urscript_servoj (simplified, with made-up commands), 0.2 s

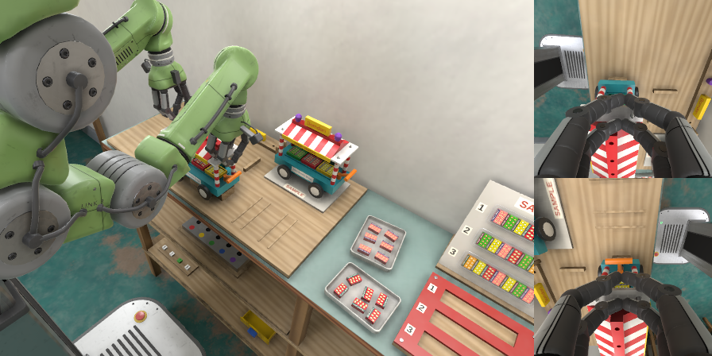R joints -11 -37 86 62 138 137 -39, 422 -89 172, 2 17 -99, -100 -3 -2, 0, tips 19 -8 146, 18 5 146, -18 6 142, -18 -7 142. L joints -6 -30 79 65 69 -149 -108, 439 123 184, 1 -14 -99, 100 3 1, 0, tips 18 7 145, 18 -4 146, -18 -7 146, -18 4 146. Torso joints 799. Base. Camera -24 -585 732, 56 46 -69, 66 -75 4
right: servoj([-0.1901, -0.6511, 1.4961, 1.0796, 2.4142, 2.3863, -0.6815])
right: rq_move(255)
right: set_thumb([0.019, -0.008, 0.146])
right: set_index([0.018, 0.005, 0.146])
right: set_middle([-0.018, 0.006, 0.142])
right: set_ring([-0.018, -0.007, 0.142])
left: servoj([-0.1114, -0.5196, 1.3870, 1.1330, 1.2069, -2.5933, -1.8800])
left: rq_move(255)
left: set_thumb([0.018, 0.007, 0.145])
left: set_index([0.018, -0.004, 0.146])
left: set_middle([-0.018, -0.007, 0.146])
left: set_ring([-0.018, 0.004, 0.146])
set_torso([0.799])
set_base([0.000, 0.000, 0.0000])

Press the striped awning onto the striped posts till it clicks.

right: servoj([-0.2045, -0.6426, 1.4937, 1.0522, 2.3872, 2.3953, -0.6800])
right: set_thumb([0.019, -0.006, 0.145])
right: set_index([0.018, 0.002, 0.144])
right: set_middle([-0.018, 0.005, 0.144])
right: set_ring([-0.018, -0.005, 0.144])
left: servoj([-0.1112, -0.5157, 1.3902, 1.1265, 1.2095, -2.5967, -1.8773])
left: set_thumb([0.018, 0.008, 0.145])
left: set_index([0.018, -0.003, 0.145])
left: set_middle([-0.018, -0.006, 0.145])
left: set_ring([-0.018, 0.003, 0.144])
set_torso([0.798])
set_base([0.000, 0.000, 0.0001])
